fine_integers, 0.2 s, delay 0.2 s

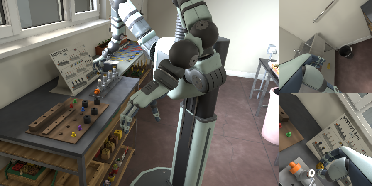R 284 -530 159, 1 -1 -100, 78 -63 2, 13, tips 13 25 104, 20 52 106, 6 50 105, -8 36 47. L 407 352 345, 0 0 -100, -100 0 0, 81, tips 13 10 103, 18 -89 104, 3 -89 105, -11 -90 102. Base. Camera 631 789 662, -40 -81 -43, -91 42 5
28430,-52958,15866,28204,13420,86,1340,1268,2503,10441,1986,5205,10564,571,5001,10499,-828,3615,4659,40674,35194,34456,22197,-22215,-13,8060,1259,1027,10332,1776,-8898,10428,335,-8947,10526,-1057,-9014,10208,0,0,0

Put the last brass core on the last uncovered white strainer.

27544,-53815,14161,28332,13179,75,10,1382,3723,10043,1915,4560,10349,540,4628,10345,-826,3618,4651,40744,35170,34439,22200,-22215,-4,8060,1259,1027,10332,1776,-8898,10428,335,-8947,10526,-1057,-9014,10208,3,-2,2
